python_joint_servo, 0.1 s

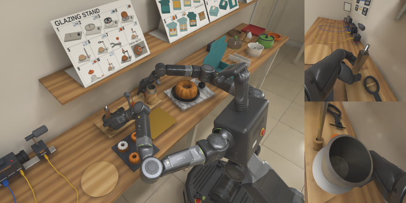R joints 109 4 -86 50 87 -59 5, 712 55 27, 0 0 -100, 74 67 0, 50, tips 15 7 125, 15 100 126, 6 44 74, -10 40 66, -22 39 60. L joints 107 67 -77 109 36 -92 139, 632 430 133, 76 -4 -64, -5 -100 1, 35, tips 15 -20 124, 24 -70 125, 6 -71 125, -10 -40 66, -22 -40 59. Torso joints 115. Base. Camera -46 829 987, 48 -54 -69, -75 -67 0
right.servo_j([1.910, 0.077, -1.496, 0.874, 1.512, -1.023, 0.079])
right.gripper.move(0.050)
right.move_thumb(0.015, 0.007, 0.125)
right.move_index(0.015, 0.100, 0.126)
right.move_middle(0.006, 0.044, 0.074)
right.move_ring(-0.010, 0.040, 0.066)
right.move_little(-0.022, 0.039, 0.060)
left.servo_j([1.865, 1.170, -1.342, 1.904, 0.635, -1.601, 2.434])
left.gripper.move(0.035)
left.move_thumb(0.015, -0.020, 0.124)
left.move_index(0.024, -0.070, 0.125)
left.move_middle(0.006, -0.071, 0.125)
left.move_ring(-0.010, -0.040, 0.066)
left.move_little(-0.022, -0.040, 0.059)
torso.move(0.115)
base.move(0.000, 0.000, 0.000)

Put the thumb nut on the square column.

right.servo_j([1.910, 0.077, -1.496, 0.873, 1.512, -1.023, 0.079])
right.gripper.move(0.047)
right.move_thumb(0.015, 0.010, 0.125)
right.move_index(0.015, 0.101, 0.125)
right.move_ring(-0.010, 0.040, 0.065)
right.move_little(-0.021, 0.039, 0.060)
left.gripper.move(0.028)
left.move_thumb(0.015, -0.023, 0.124)
left.move_index(0.024, -0.066, 0.125)
left.move_middle(0.006, -0.066, 0.125)
